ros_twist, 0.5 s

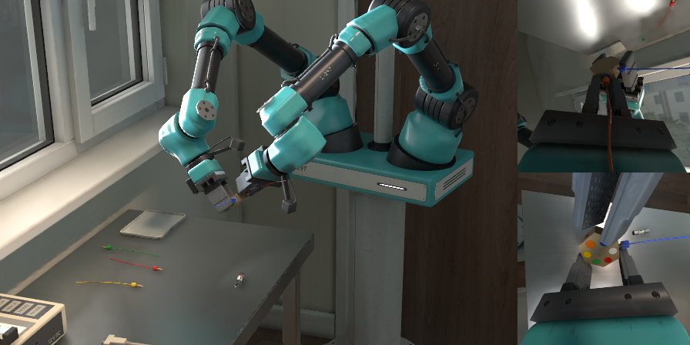R 712 -9 897, -1 64 -77, 86 39 32, 44. L 691 34 943, 0 -76 -65, 88 -31 37, 15. Camera 2128 1088 1611, -77 -55 -34, -57 82 -2

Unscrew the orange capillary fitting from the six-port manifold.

right_twist: {linear: {x: 0.000, y: 0.000, z: 0.000}, angular: {x: 0.00, y: 0.00, z: 0.00}}
right_gripper: {position: 0.034}
left_twist: {linear: {x: -0.009, y: 0.007, z: -0.006}, angular: {x: 0.01, y: -0.80, z: -0.67}}
left_gripper: {position: 0.000}
